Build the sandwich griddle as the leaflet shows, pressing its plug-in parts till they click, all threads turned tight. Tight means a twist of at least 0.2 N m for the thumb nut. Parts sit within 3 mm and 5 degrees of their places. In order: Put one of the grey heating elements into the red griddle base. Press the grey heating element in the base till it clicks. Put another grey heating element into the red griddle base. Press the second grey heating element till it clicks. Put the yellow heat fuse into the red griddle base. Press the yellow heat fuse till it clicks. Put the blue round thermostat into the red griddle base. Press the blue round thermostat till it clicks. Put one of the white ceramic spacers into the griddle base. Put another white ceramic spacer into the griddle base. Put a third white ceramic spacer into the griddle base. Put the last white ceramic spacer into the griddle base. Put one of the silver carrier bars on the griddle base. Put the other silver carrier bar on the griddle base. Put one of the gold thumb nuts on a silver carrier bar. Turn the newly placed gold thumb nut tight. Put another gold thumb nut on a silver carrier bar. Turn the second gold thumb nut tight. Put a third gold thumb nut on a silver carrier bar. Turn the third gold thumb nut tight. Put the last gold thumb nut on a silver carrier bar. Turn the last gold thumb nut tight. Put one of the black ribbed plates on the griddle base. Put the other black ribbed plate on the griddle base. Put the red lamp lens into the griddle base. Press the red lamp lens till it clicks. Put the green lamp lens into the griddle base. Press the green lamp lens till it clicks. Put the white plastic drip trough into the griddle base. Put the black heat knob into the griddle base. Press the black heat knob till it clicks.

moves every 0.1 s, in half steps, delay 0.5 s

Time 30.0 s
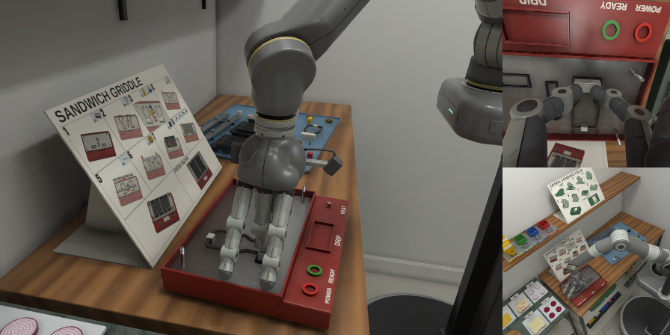C525 R510592385499600498472498404000t500485671i530619662m500507673r470619662e578463423

R497544489t500491507m500512505
Rt500492507i500504496m500509504r500504496
R498546493t500492507i500504496m500509503
R495506497500500500500t500492507i500505496m500509503
Rm500508503
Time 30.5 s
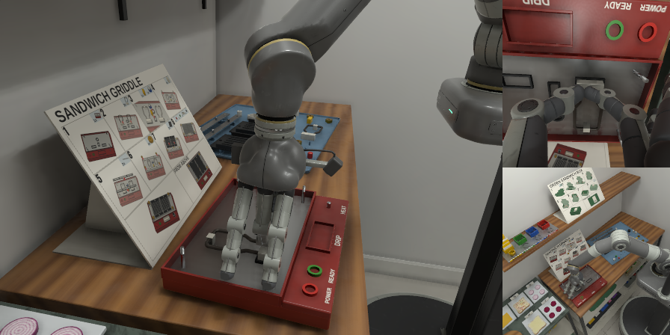C525 R510592385499600499472498404002t500484672i530621661m500510675r470621661e578463423

Rt500492505i500503497m500502501
Rt500494503m500498500
R497516505498500499500t500494502m500497499
R497518505
R499524504t500493501
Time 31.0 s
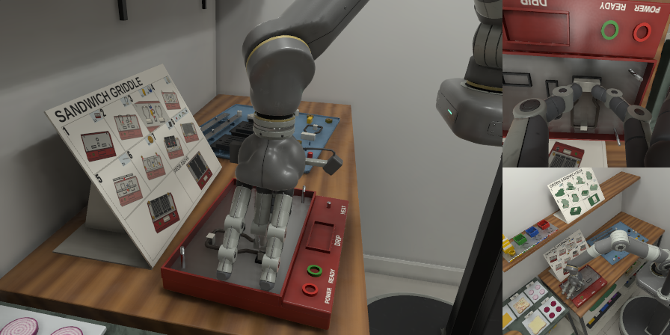C525 R510591383500600500472500404018t500480678i530625657m500521679r470624657e579463423

R499528504
R497532503t500493501
R497536503
R497540503
R497542503
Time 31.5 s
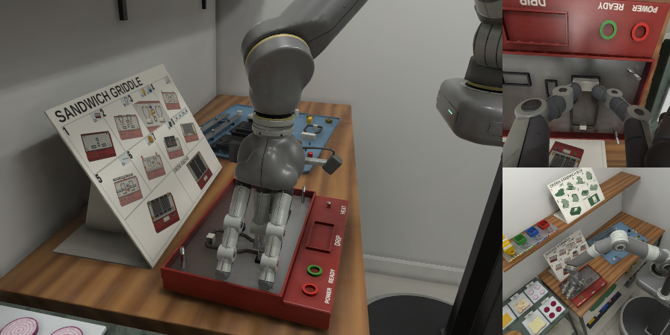C525 R510591384500600499472499404014t500481677i530625657m500518678r470624657e579463423

hold
hold
R498546506
R498548506
Rt500494504
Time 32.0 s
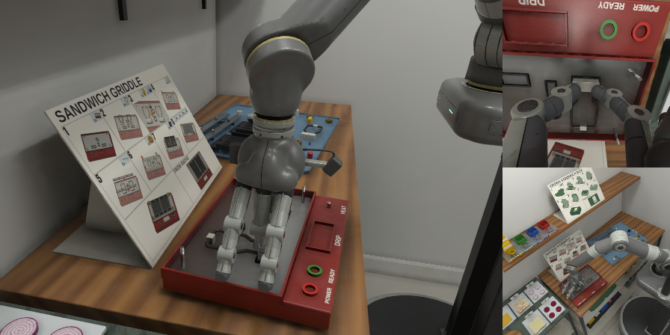C525 R510591383500600500471499404015t500480675i530625657m500518678r470624657e578464422

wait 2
R497540503
R497528503t500488504m500505501
R498514506t500487504m500506501
R498500506t500486504m500507501
R499488510t500476503m500515501
R500474515498502501500t500482499m500522500
R506456531498506501500t500492497m500514499
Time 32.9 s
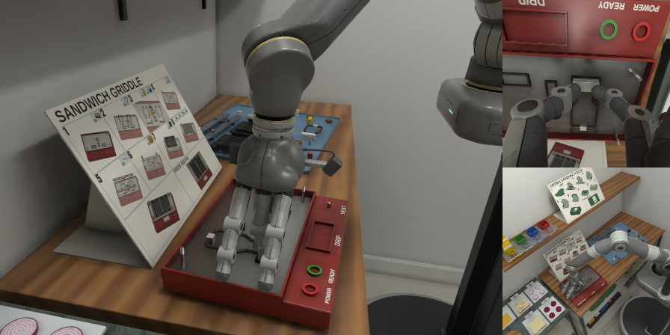C525 R510591383500600500471500404015t500480675i530625657m500518678r470624657e578464422

R514450556500512500500m500505499
R521464586500522500500t500502499
R527486609500532500500
R528498619500536500500t500501500m500499500e525460538
R528502619501536498500
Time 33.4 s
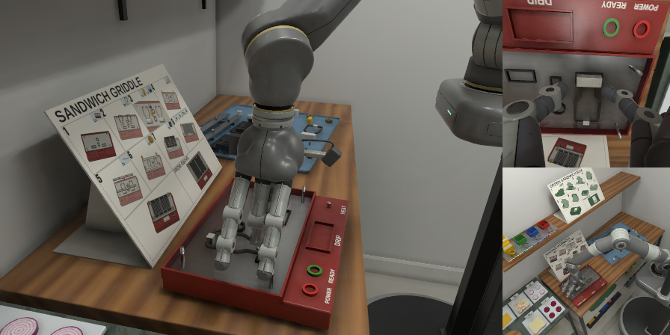C525 R510586387499600499470498405058t500458677i530625657m500539678r470624657e581458426

R528502619502538499500
R528502619502538501500
R528502619500536500500
R528502619500536500500
R526502619502538501500
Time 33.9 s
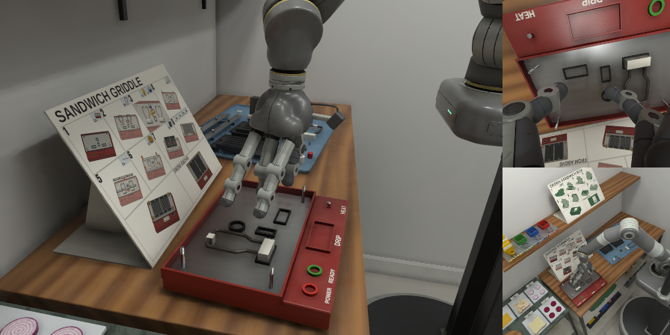C525 R518581419499600498441498419056t500460676i530625657m500539678r470625657e588446438

R529502617502538499500
R529500617500536500500e508490533
R528500619500536500500
R528500619500536500500
R528502619502538501500
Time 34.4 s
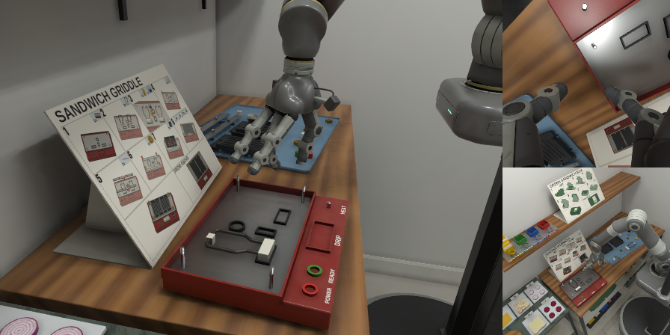C525 R525582449497600499418497443055t500460676i530625657m500538678r470625657e593439451

R528502619502538501500
R527502617500536500500
R528502619500536500500
R528502619500538500500
R528500619499538502500e484510537
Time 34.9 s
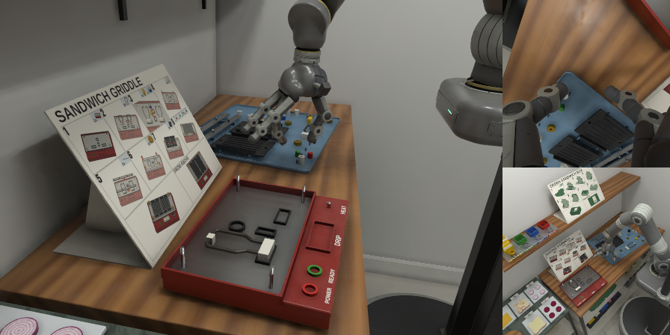C525 R533582482497600500403497475055t500460676i530625657m500538678r470625657e594436461

R529502617499536502500e481514539
R526510614502534501500e478518546
R525520608502532501500e470524550
R519536586500522500500e464530548
R515550560500512500500e465534547
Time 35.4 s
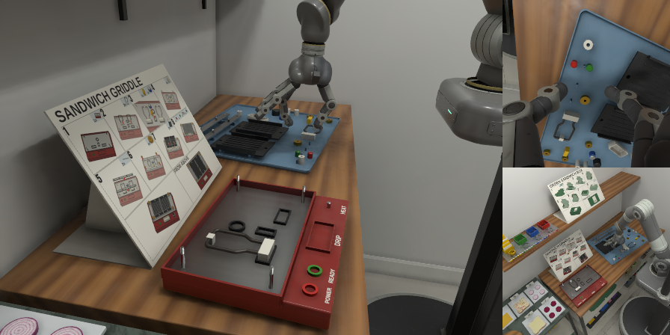C525 R540582515496600500401496511055t500460676i530625657m500538678r470625657e591437473

R510546534e474526535
R504530516e484516521
R501514504e494506509
Re499502502
hold
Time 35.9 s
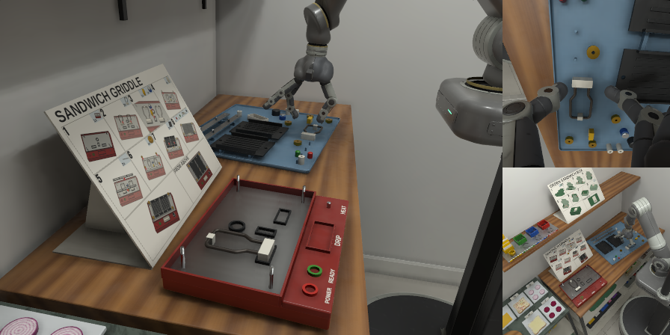C525 R546590541496600500406496535055t500460676i530625657m500538678r470625657e583445487

hold
R505508497502502501500
R508516494
R506526493
R503530497501500502500
R501528498
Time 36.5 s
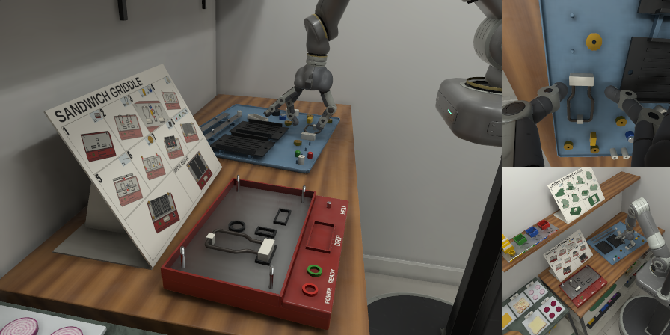C525 R547594543496600501406496535055t500460676i530625657m500538678r470625657e581447490

R500522500
R500512500
hold
hold
Rt500505500m500496500
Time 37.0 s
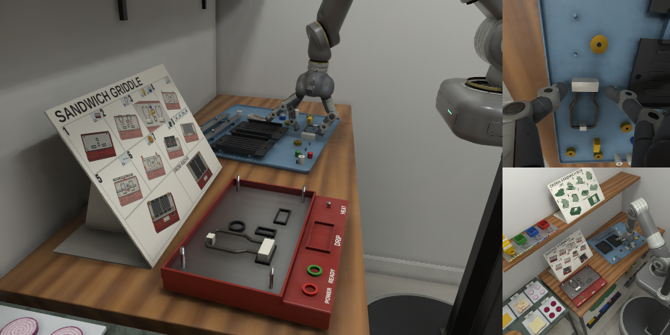C525 R548600542495600502407494536055t500460676i530625657m500538678r470625657e579449492

Rm500495500
Rt500506500m500495500
Rt500506500m500495500
Rt500506500m500495500
Rt500506500m500495500
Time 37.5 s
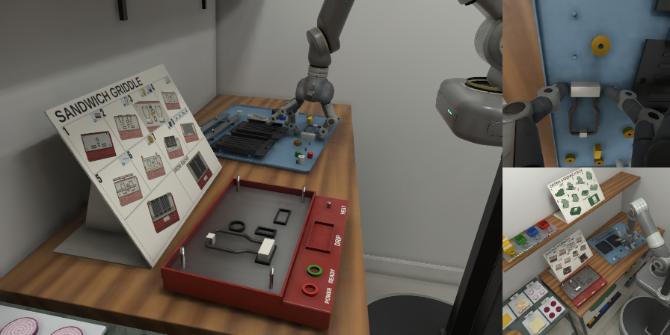C525 R548602542494600502407494536054t500460676i530625657m500538678r470625657e578450493

Rt500504499i500499501m500494499r500500501
Rt500513496i500494505m500480494r500495504
Rt500521492i500493506m500467487r500493506
Rt500524491i500492506m500464485r500490508
Rt500525491i500492506m500463485r500493505
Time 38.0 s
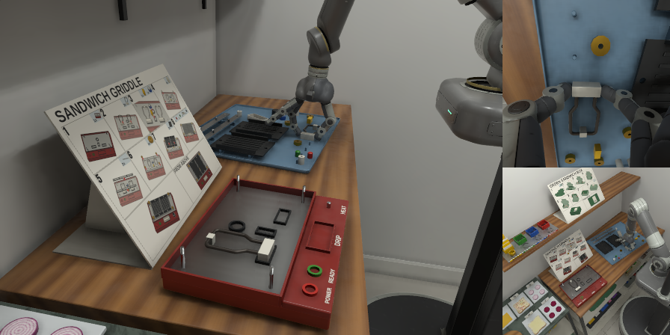C525 R548602542494600502407494536041t500468676i530625657m500532678r470625657e578450493

R502500501t500524491i500492506r500495504
Ri500492505r500496503
Ri500492505r500496502
Ri500492505
Ri500492505
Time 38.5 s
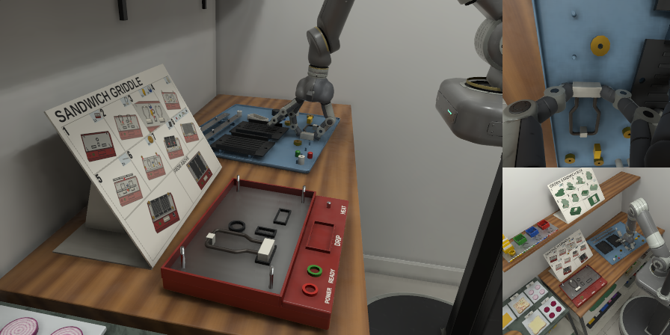C525 R548602542494600503407493536037t500470676i530616664m500530678r470613666e579450493

R502502499i500492505r500497502
R502490499i500493504
R502474499
R499452489499498498500
R493434473499496498500
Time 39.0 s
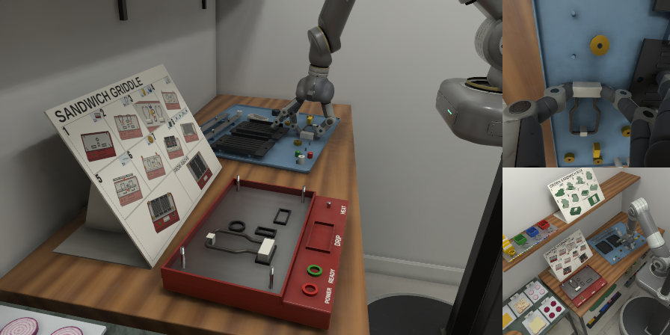C525 R548601542493600503407492535037t500470676i530602673m500530678r470610669e579449493

R487422447501490498500
R481422423501482498500
R477444401501468498500e546464436
R474470386499458498500
R470490378499452498500
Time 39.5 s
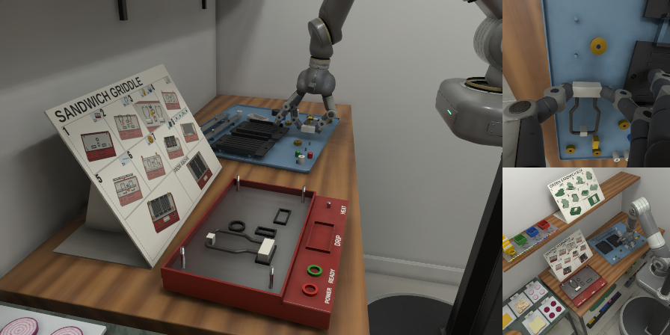C525 R547592539494600502406494534037t500470675i530597676m500530678r470604673e584444487

R470498378501450498500
R471500376501450498500
R471500376498450499500
R473500377498450499500
R472500379498450499500
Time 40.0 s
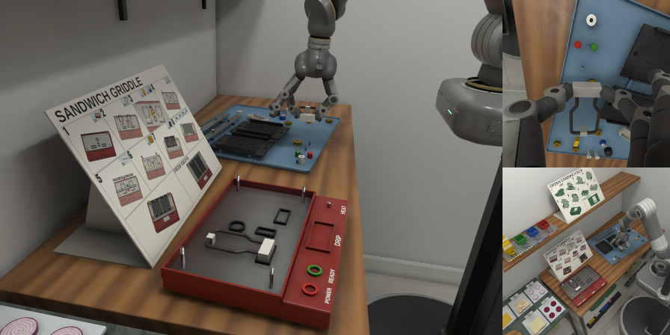C525 R541579511495600501400495503037t500470675i530597676m500530678r470604673e596435472

R471500376498450501500e495506464
R471500376498450501500
R471500376498450501500
R470498380499452502500
R470500380499452502500
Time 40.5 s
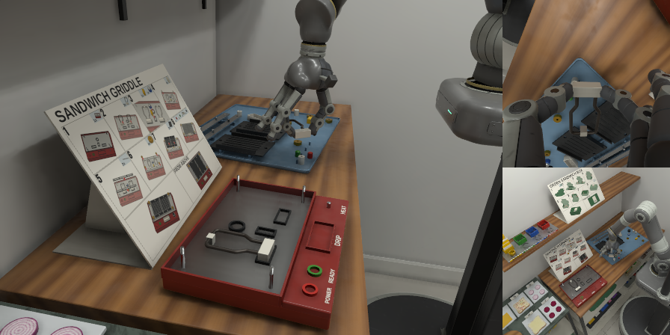C525 R532579474496600498413496452037t500470675i530597676m500530678r470604673e598434463

R472500379498450501500
R474506381497452503500
R473516389497458503500
R478536411498470501500e465534460
R483552438498482501500
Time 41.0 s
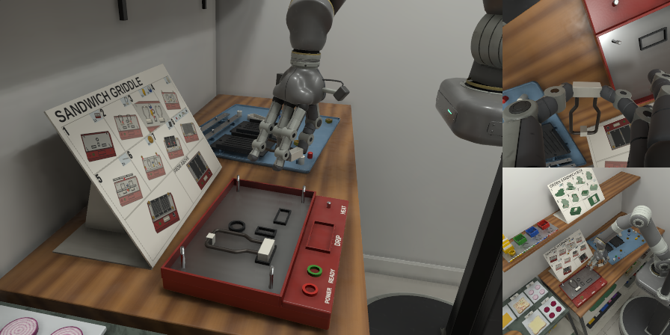C525 R524579440497600496445495417037t500470675i530597676m500530678r470604673e594437453

R491546463
R496532482
R499514496499500502500
hold
hold
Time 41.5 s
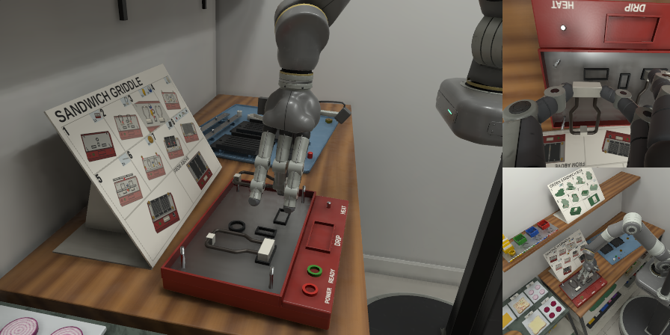C525 R519587416497600494471494404037t500470675i530597676m500530678r470604673e585446442

R501504502
R501508502
R502508501498500501500
R504506501
hold
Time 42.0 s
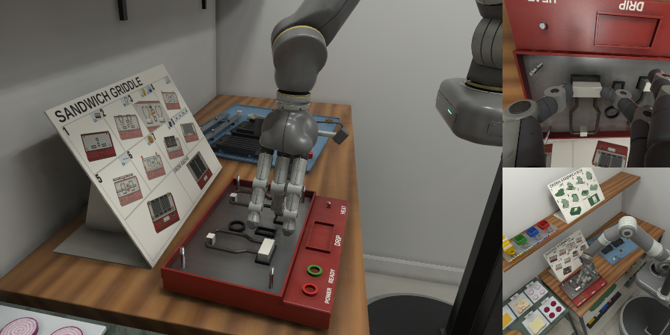C525 R519591414497600494472493404037t500470675i530597676m500530678r470604673e583448440

R500502500
hold
hold
R500500500
R500504500502500499500
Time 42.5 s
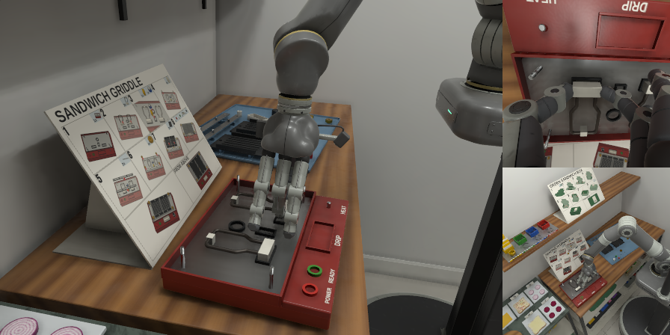C525 R519593414496600493472492404037t500470675i530597676m500530678r470604673e582449441

R501506498
R501506498
hold
hold
hold
Rt500512497m500480494r500502499
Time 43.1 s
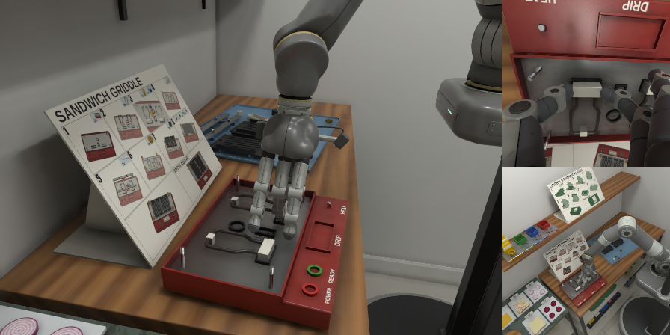C525 R519594414497600494472493404037t500470675i530597676m500530678r470604673e582450440

Rt500501500m500499500r500501500
Rt500498500m500501500
Rt500497500m500502500
Rt500497500m500503500r500499501
Rt500496500i500502499r500501499
Ri500507497r500505497
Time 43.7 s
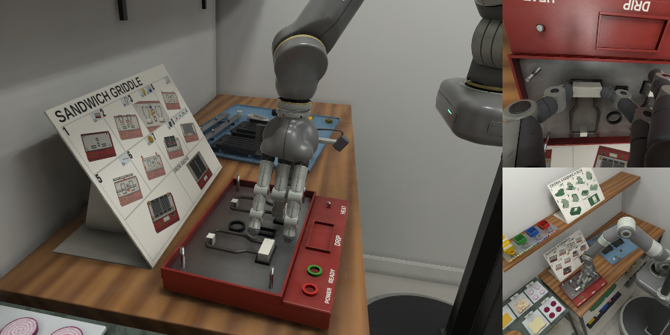C525 R519595414497600494472493404040t500469676i530597676m500532678r470604673e581450440

Rt500497500i500516491r500513491
Ri500514491r500512491
Ri500510493r500507495
R500492500i500512490r500505496
R500480500i500511491r500512490
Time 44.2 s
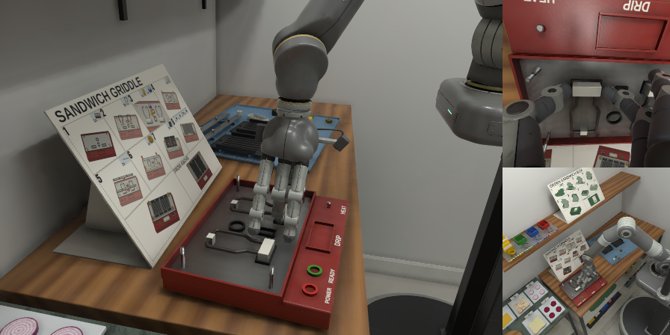C525 R519594414497600494472493404047t500464676i530600675m500535678r470605672e581450440

R500476500502500499500i500509493r500510491
R499480498505500497500
R497488497505500497500
Rr500503497
Ri500502498r500503497
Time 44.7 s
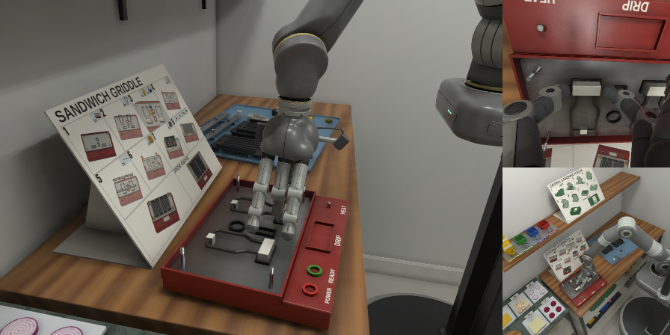C525 R519593414497600494472493404049t500463676i530620661m500535678r470616664e582449440

Rr500506495
Rt500509500i500502498m500491500r500507494
Rt500512500m500488500
Rt500512500m500488500
Rt500509500
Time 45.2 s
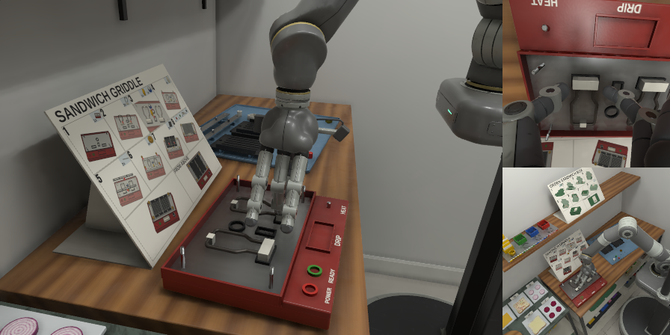C525 R519590413498600497472496404049t500463676i530623659m500535678r470618663e584449439

Rt500507498i500501499m500490497r500499501
Rt500503500i500502498m500496500r500500499
Rt500505499m500493498r500499500
Rt500513496i500499500m500482493r500497502
Rt500502500i500503497m500498500r500503497
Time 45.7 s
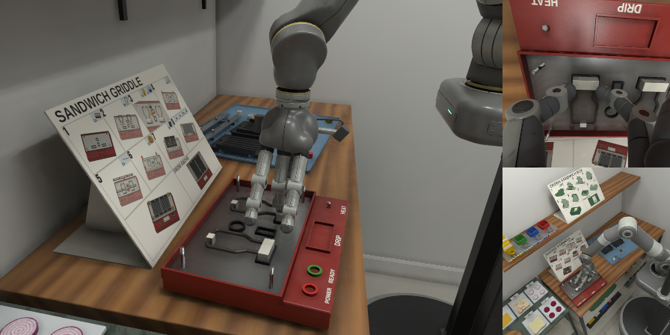C525 R519590413498600497472496404025t500475676i530622659m500523678r470625657e584449439

Rt500508498i500502499m500490497r500503497
R500502500t500496502i500505496m500510504r500509492
R500508500t500496502i500505496r500509492
R500516500r500508493
R500522500r500504496
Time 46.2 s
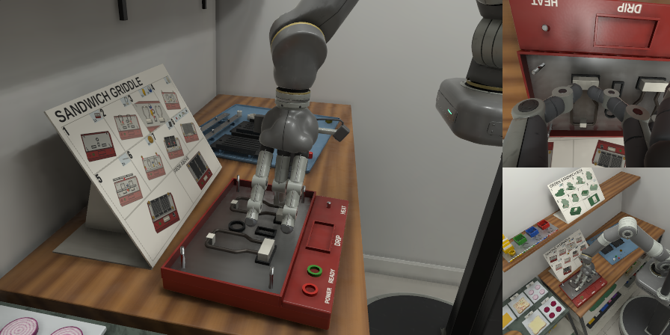C525 R519590413498600497472496404002t500484674i530619662m500509675r470618663e584449439

R500526500t500498501i500502498r500501499
R501532498t500497501m500501501
R501538498
R501542498t500499501i500501499m500497499r500499501
R501544498t500504500i500499501m500490497r500495504
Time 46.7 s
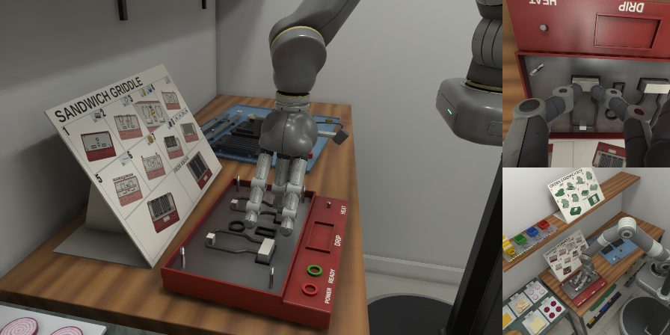C525 R519591413498600497472496404011t500482675i530623659m500517677r470625657e583450438

Rt500510498i500496504m500481493r500493506
R501544498t500517495i500493505m500471487r500493506
R498540491498498499500t500515495i500492507m500477488r500492506
Rt500492506i500507494m500512505r500506495
Rt500489507
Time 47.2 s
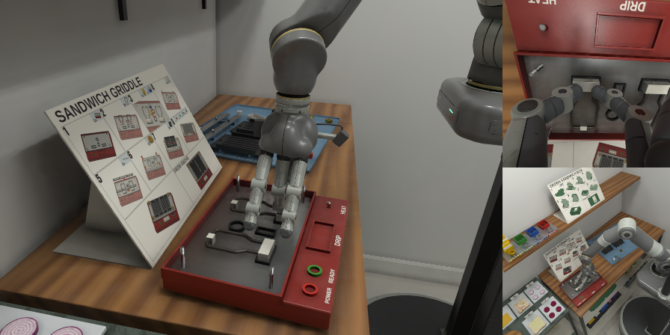C525 R519592414498600497472497404011t500483673i530622660m500517677r470623658e582450438

Rt500488508
Rt500488508m500511504
Rt500488508m500511504
Rt500487508m500511504
R495504497500500500500t500487508m500510504
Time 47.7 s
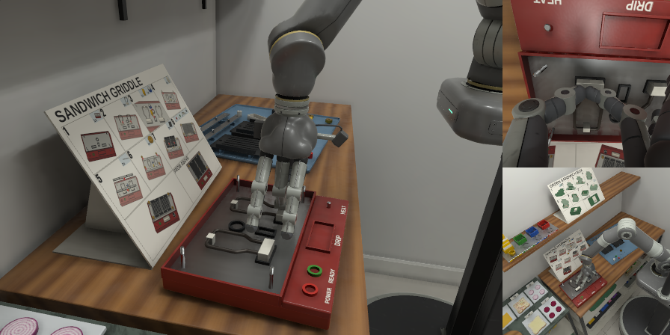C525 R519592415499600499472498404000t500486671i530622660m500509674r470622659e582451437

Rt500486508m500509504
Rm500503501
Rm500497499
R500514506498500499500m500495498
R500514506t500490502
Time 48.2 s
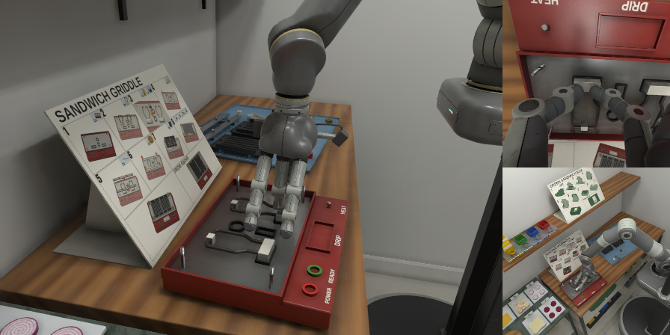C525 R519591413499600500472499404014t500482676i530624657m500519678r470624657e583451437

R500518506
R500520506t500491501
R500520506
hold
R498500499500500500500t500491502
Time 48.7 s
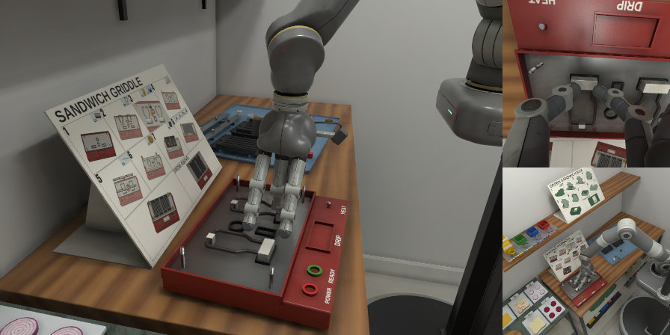C525 R518591413499600499472499404016t500480678i530624657m500519678r470624657e583450437

R498500499
Rt500497500
Rt500505498
Rt500507498
hold
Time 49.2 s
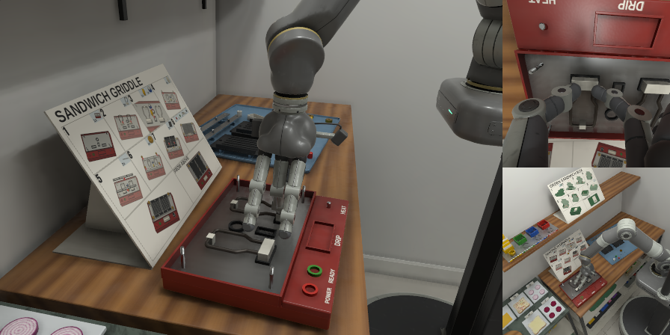C525 R518591413500600500472500404018t500477677i530624657m500518678r470624657e583451437

R500504500t500504499
R500510500
R500514500t500503499
R500518500
R500522500t500504499
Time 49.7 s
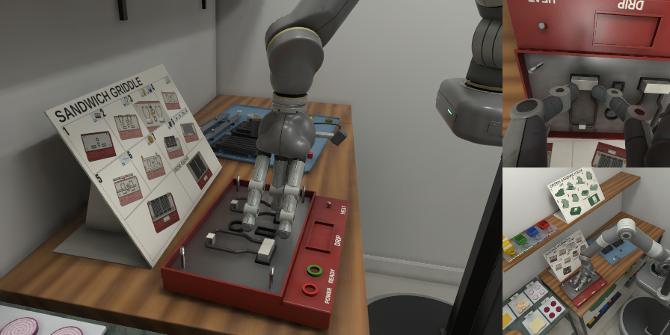C525 R518591413500600499472499404017t500478677i530624657m500518678r470624657e582450437

R500526500t500505499
R500528500t500506499m500500502
hold
Rt500507498
hold
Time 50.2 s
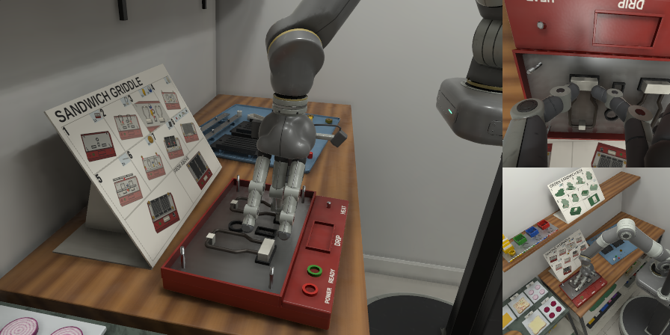C525 R518592413499600499472499404017t500477676i530624657m500518677r470624657e582451437

Rt500508498m500500503
R500530500
R500534500t500509498
R499538502t500510498
R499542502m500501504
Rt500511498
R500544500t500511497
Rt500512497
hold
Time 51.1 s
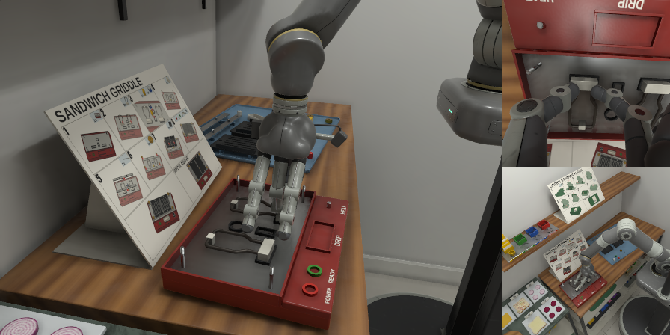C525 R518592413499600499472498404017t500477676i530624657m500517677r470624657e582451437

R500542500t500513496
R500532500t500514496
R499518502t500510496m500506504
R500500500t500508496m500509504
R500484500t500507496m500509504
R500472500t500505497m500509503
R502468507t500494501m500501498
R507460529500506500500t500492502m500498497
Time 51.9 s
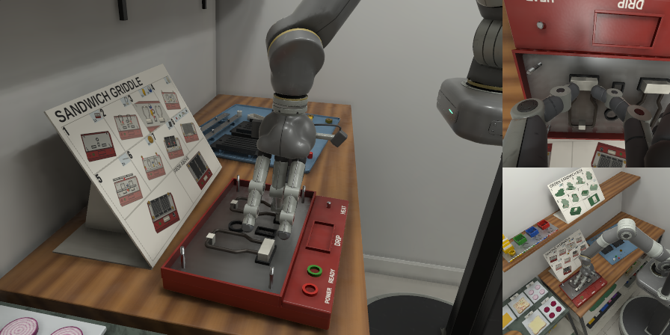C525 R518592413499600499472498404017t500478677i530624657m500517678r470624657e582451437

R510452554500510500500t500492502m500497497
R517464583500520500500
R523484608500530500500
R524498618501532498500e521476537
R524500618502534501500
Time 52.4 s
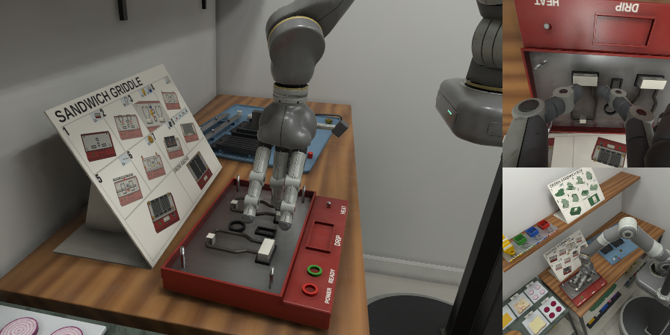C525 R518585414499600499472499404021t500481674i530624657m500525680r470624657e586446440

R526502619502534501500
R528502621500534500500
R524502620500534500500
R526500619502534501500
R527500617502534501500
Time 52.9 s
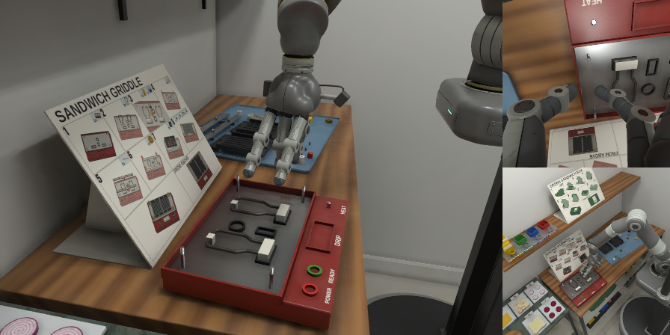C525 R524579444498600499447498415024t500475675i530624657m500523678r470625657e593438451

R527502617500534500500
R524502620500534500500e496500532
R524500620500534500500
R525500616502534501500
R524500618502534501500
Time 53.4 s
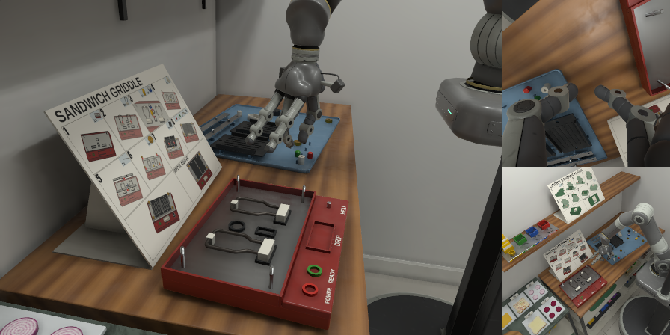C525 R531579473497600500424498435024t500475675i530624657m500523678r470625657e596435463

R526502621500534500500
R526502619500534500500
R526500619501534502500
R524500618501534502500e479518542
R524500618500534500500e474522543
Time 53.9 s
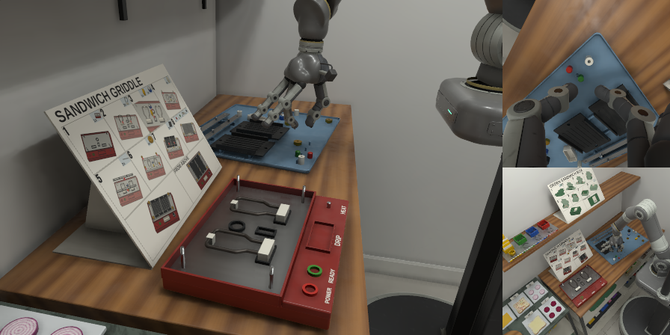C525 R538579506497600500407497463024t500475675i530624657m500523678r470625657e595435474

R524502618500534500500e476526550
R526502619499534502500e480528553
R526500619499534502500
R526508614501532502500
R523518608501528502500
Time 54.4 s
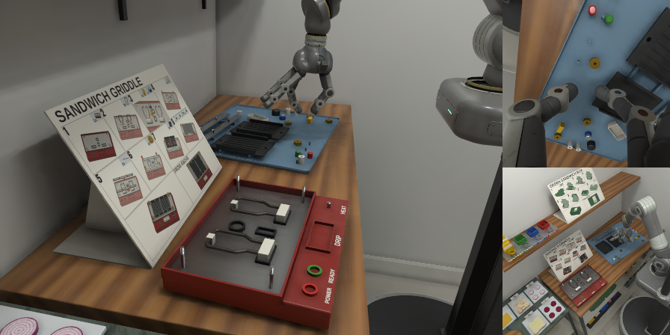C525 R545579539496600501400496495024t500475675i530624657m500523678r470625657e589440486

R519536586500520500500
R513550561502512501500
R507546535502506501500
R504530518
R501516504
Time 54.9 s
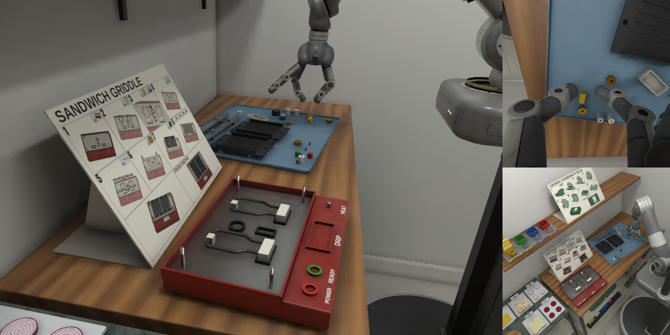C525 R552581572495600501404495527024t500475675i530624657m500523678r470625657e584449503

R500506500
hold
hold
hold
hold
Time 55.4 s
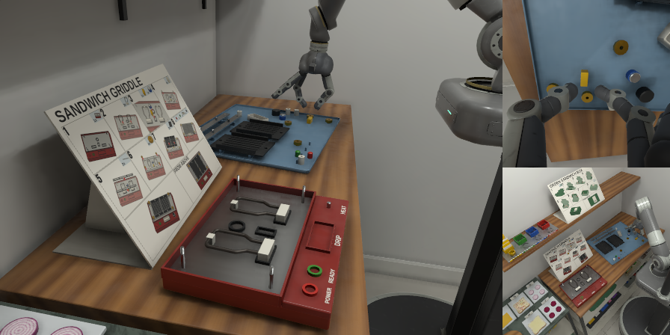C525 R555591584496600501406496535024t500475675i530624657m500523678r470625657e580458512

hold
R499500498
hold
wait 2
R502512501
R504526501499502502500
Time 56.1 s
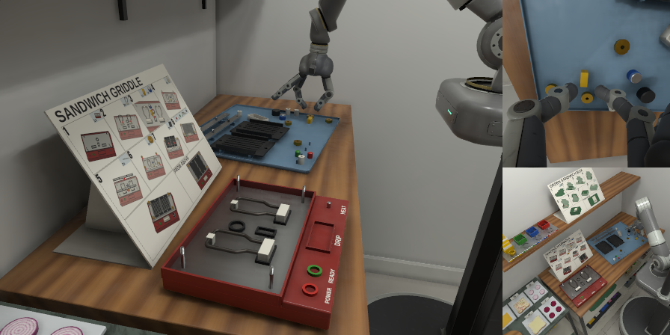C525 R554591584495600502406495535024t500475675i530624657m500523678r470625657e580457512

R502536501
R502538501500502500500
R501534502
R500528500
R500514500
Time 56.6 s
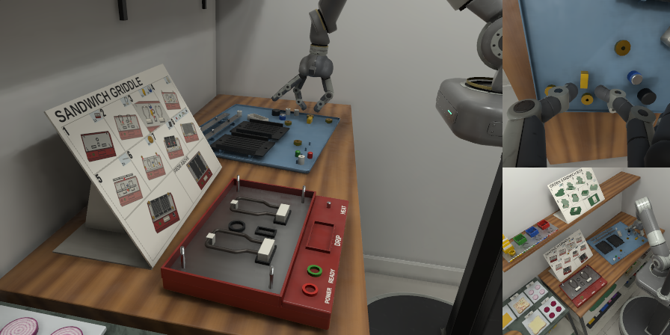C525 R555594584495600501406495535024t500475675i530624657m500523678r470625657e580459513

hold
hold
Rt500503501m500496500
Rt500504501m500495500
Rt500504500m500495500
